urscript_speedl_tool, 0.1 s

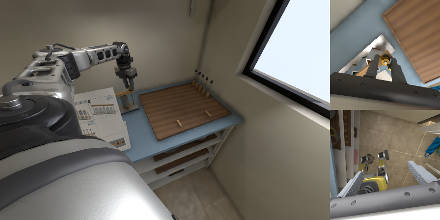R 292 134 -69, 0 100 0, 73 0 -68, 110. L -211 386 605, 0 100 0, 91 0 -42, 28. Base. Head 43 44. Camera 541, 0 69 72, 100 0 0

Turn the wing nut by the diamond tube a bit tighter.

speedl(in_tool([0.000, 0.000, 0.000, 0.00, 0.00, 0.00]), a=5) # right
rq_move(0) # right
speedl(in_tool([0.003, -0.005, 0.000, -0.04, 0.02, -0.94]), a=5) # left
rq_move(236) # left
set_base([0.000, 0.000, 0.00])
set_head([0.00, 0.00])
